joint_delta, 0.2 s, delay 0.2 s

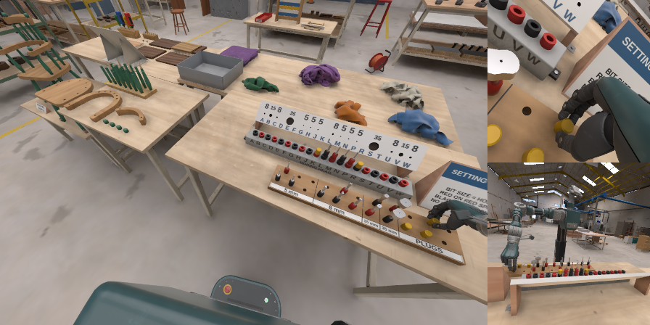R joints 75 93 -103 89 79 -25 18, 447 -564 47, 0 -1 -100, 97 -22 0, 13, tips 15 32 124, 24 60 125, 6 60 125, -10 40 59, -21 40 54. Torso joints 740. Base. Camera 125 9 614, 60 14 -79, 22 -98 0

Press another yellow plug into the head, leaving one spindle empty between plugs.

R525497548537461421545487t502513496i499493498m500493497r499502497l500501499 B500500500
